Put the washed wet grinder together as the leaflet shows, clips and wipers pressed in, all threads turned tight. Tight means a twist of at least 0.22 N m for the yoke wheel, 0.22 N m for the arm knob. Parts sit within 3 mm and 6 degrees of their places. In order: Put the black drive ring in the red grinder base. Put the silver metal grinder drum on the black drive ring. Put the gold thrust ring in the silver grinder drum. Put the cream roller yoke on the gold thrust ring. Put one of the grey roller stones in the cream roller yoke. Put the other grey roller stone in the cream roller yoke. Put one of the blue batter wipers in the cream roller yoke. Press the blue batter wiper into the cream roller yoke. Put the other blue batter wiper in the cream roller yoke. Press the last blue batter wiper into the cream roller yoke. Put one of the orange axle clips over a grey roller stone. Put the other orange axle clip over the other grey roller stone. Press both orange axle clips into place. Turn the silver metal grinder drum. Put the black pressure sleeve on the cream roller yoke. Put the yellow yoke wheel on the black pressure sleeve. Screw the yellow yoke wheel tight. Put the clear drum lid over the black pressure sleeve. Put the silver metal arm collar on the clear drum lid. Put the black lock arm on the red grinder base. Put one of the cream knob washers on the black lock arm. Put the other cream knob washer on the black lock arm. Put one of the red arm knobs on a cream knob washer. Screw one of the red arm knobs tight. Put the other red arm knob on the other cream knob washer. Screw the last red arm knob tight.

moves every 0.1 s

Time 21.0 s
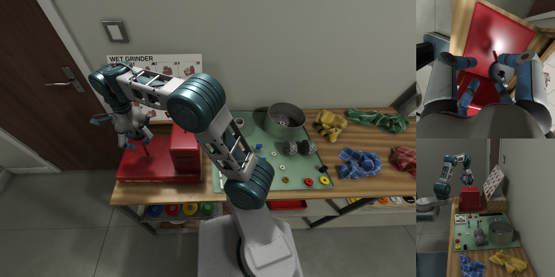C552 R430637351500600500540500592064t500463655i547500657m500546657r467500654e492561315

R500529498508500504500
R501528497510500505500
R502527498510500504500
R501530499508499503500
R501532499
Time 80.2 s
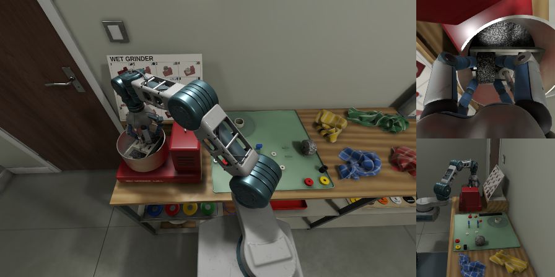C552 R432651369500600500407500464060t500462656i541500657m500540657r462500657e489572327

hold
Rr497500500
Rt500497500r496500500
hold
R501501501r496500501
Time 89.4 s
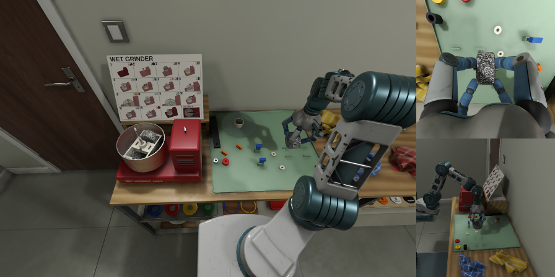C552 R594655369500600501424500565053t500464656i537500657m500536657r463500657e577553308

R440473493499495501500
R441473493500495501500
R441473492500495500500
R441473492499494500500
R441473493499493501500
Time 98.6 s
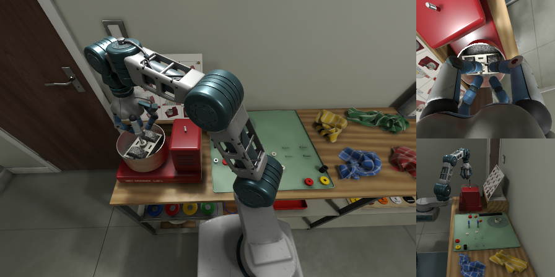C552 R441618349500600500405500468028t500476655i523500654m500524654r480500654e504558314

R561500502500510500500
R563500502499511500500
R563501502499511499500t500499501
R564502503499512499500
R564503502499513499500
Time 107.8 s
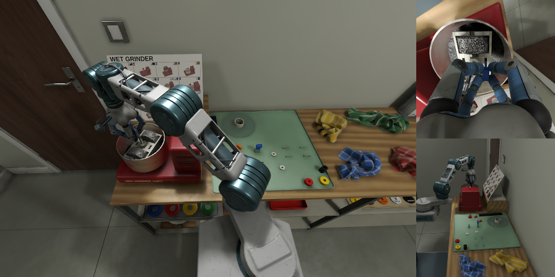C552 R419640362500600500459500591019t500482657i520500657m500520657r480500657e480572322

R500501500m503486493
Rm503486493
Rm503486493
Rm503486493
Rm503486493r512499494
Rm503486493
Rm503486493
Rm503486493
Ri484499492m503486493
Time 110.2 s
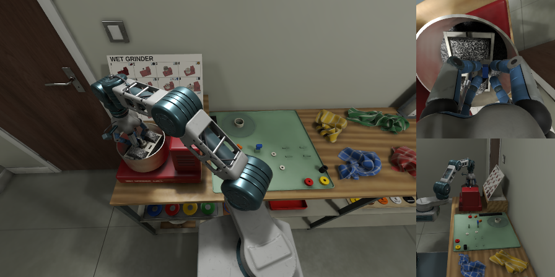C552 R419650362500600500455500589034t500474657i527500657m500527657r476500656e480574324

Rt500496500m500500501r493500501
R501499500t500497501i499500500r493500502
R500496500t500498501r493500502
R500493500t500499501r493500502
R500491500t500500501r495500502
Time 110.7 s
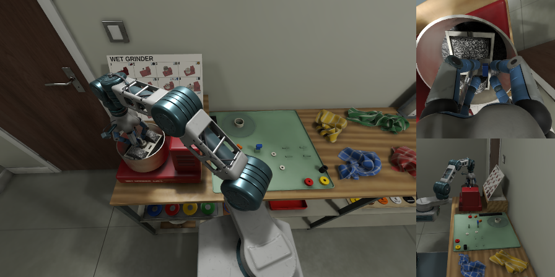C552 R419648362500600500455500589036t500471658i526500657m500526657r470500657e480574323

R501492500t500502500
hold
Rt500502500r499500501
hold
Rr501500500
hold
Rr501500500
Rr502500499
R499500500r503500499
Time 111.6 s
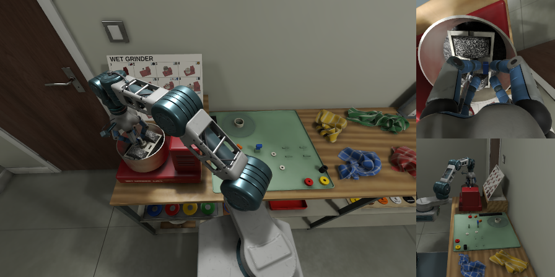C552 R419647362500600500455500589033t500474658i526500657m500526657r470500658e480573323

Rr504500499
hold
hold
Rt500506500i495500500m500495500r505500500
R500499500
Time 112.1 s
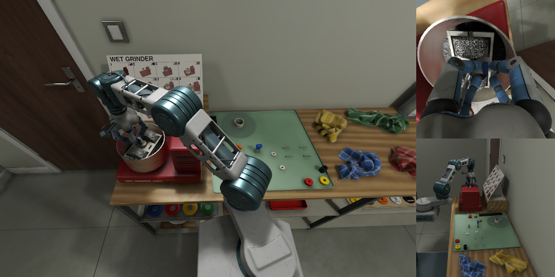C552 R419647362500600500455500589028t500477658i524500657m500524658r476500657e480574323

Rt500506500i495500500m500495500r505500500
Rt500506500i495500500m500495500r505500500
Rt500506500i495500500m500495500r505500500
R501501500t500506500i495500500m500495500r505500500
R501503500t500506500i495500500m500495500r505500500
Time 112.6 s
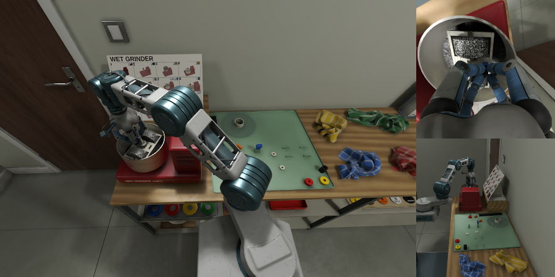C552 R419647362500600500455500589011t500486658i516500657m500516658r483500657e480574323

R500504500t500506500i495500500m500495500r505500500
R500505500t500506499i495500500m500495500r505500500
R500507500t500505500i495500500m500495500r505500500
R500509500i494500500m500495500r506500500
R500512501i493500499m500494499r506500499
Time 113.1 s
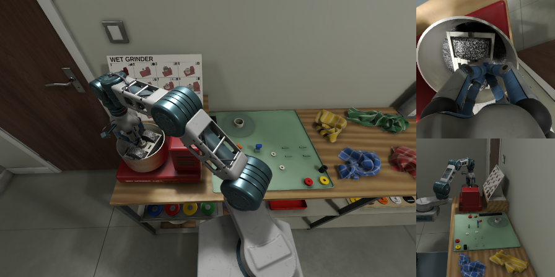C552 R419648362500600500455499589001t500491659i513500659m500511659r487500659e479574324

R500513501m500494499r508500499
R500515501t500507497i491500495m500492496r509500496
Rt500511494i485500491m500486492r515500492
Rt500513493i481500490m500483490r518500490
Rt500513492i480500489m500482489r519500489
Rt500513493m500483490
Ri481500489
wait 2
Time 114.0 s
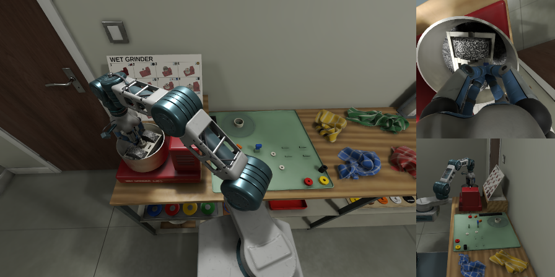C552 R418648362500600501455499589000t500492658i511500659m500509658r489500658e479574324

R499506502
R499496502
R499479502
R501460500r518500490
R502449499
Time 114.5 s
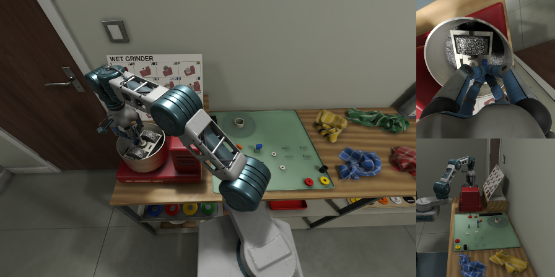C552 R419640362500600500455500589000t500492658i511500659m500509658r489500658e480572322

R501448500t500512493e492491492
R503456501t500504496i490500493m500492494r509500494e490486487
R508466499500501500500t500487501i507500498m500509498r493500498
R517478499500502500500t500480500i518500499m500520500r482500499
R527487502500504499500t500484500i518500500m500520501r482500500
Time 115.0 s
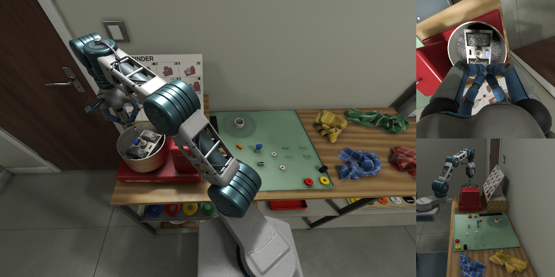C552 R422619362499600500456499590017t500481659i518500657m500517657r482500657e480566318

R539493505500506499500t500488499m500514501
R548497504500507499500e537476487
R559499504500508500500t500497500i502500500r498500500e542475484
R564500504499510500500e545478485
R567501505499512499500
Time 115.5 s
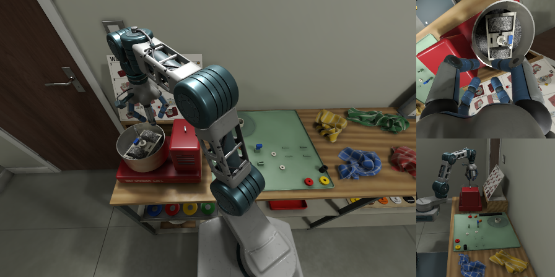C552 R448617364499600500469499595042t500470658i531500658m500530658r469500658e499553312

R568501506499512499500
R566503506500512499500
R566507506500513499500
R565514505499514499500
R563520505499514500500
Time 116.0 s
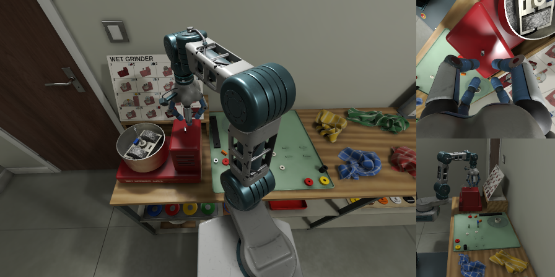C552 R483621366500600500491500600042t500470658i531500658m500531658r469500657e520549304

R561524505500514500500
R560527505500515499500
R558531505500516499500
R557535505500517500500
R556536504500518500500
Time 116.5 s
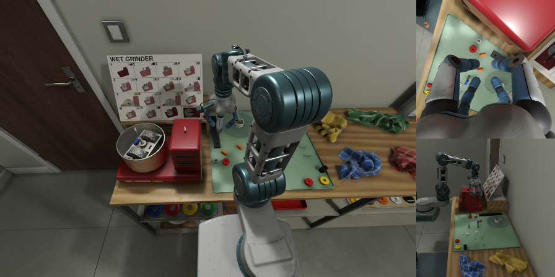C552 R514636369499600500519500598042t500470658i531500658m500531658r469500657e532548302

R556536504500518499500
R555537505500518499500
R556537505500519500500
R556536504500519500500
R553534504501517500500
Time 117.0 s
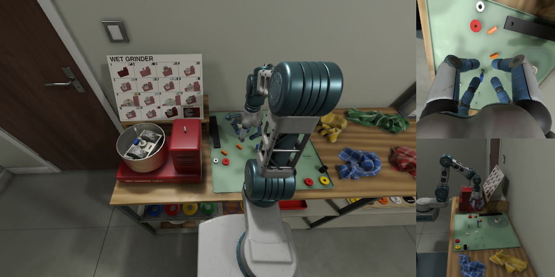C552 R543656371499600499551501586042t500470658i531500658m500531658r469500657e541549312

R546530504501515499500
R539525503501512499500
R528518503501508499500
R518511502501505500500
R508505501
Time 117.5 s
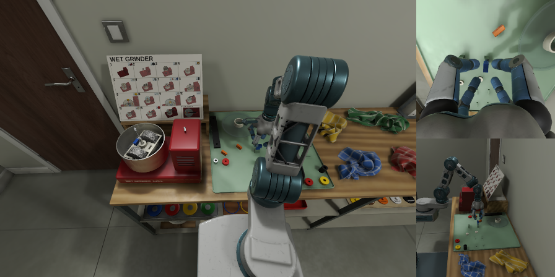C552 R561667372500600500566500575042t500470658i531500658m500531658r469500657e550552321

R503502500500501500500
hold
hold
R500500500
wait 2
R501507501500501500500
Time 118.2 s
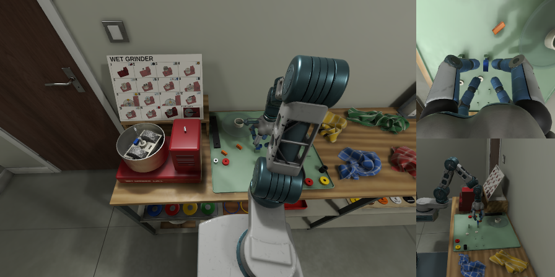C552 R562668372500600500567500574042t500470658i531500658m500531658r469500657e550553322

R501514502500503500500
R501518502
R500517500
R500514499
R500511500t500507500i494500500m500493500r506500500
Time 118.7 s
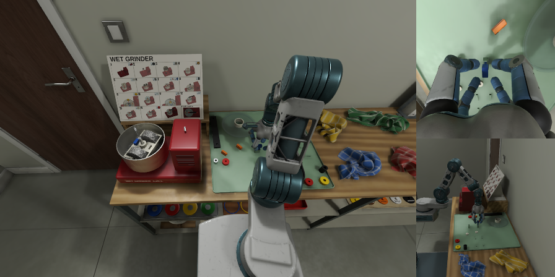C552 R562676373500600500569500573042t500470658i531500658m500531658r469500657e552556327

R500507500t500513500i487500500m500487500r512500500
Rt500513500i487500500m500487500r512500500
Rt500506500i494500500m500494500r507500500
Rt500502498i496500498m500497498r503500498
Rt500506496i490500495m500491495r508500495
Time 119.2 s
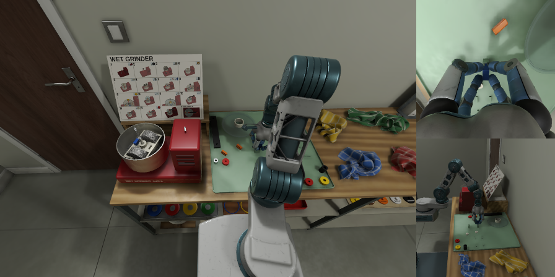C552 R562678373500600500569500573022t500480658i522500659m500521659r478500658e552556329

Rt500510495i485500492m500485492r514500493
Rt500511495i483500492m500484492r515500493
Ri484500492
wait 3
R500492500
R500483500
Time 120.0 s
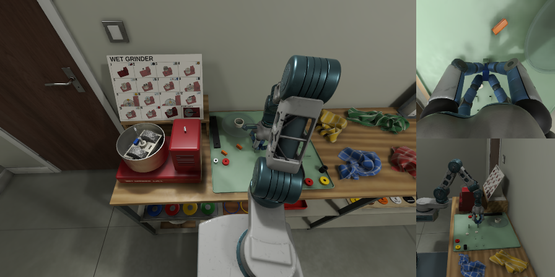C552 R562677373500600500569500573019t500482657i520500658m500519657r480500657e552556328

R498473499500499500500
R494467499500498500500
R486466499500495500500
R478468497499492500500
R466468495499488500500
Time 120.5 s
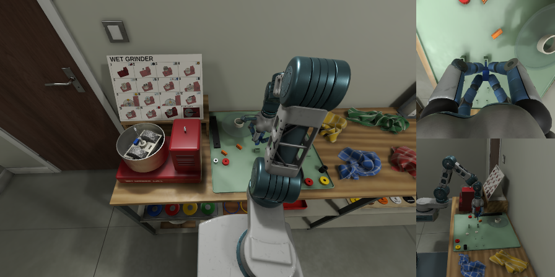C552 R557661372500600500564500577019t500482657i520500658m500519657r480500657e547551316

R456466494500485500500
R450464493500483500500
R448464493499482500500
R447463493499482500500
R446463493499481500500
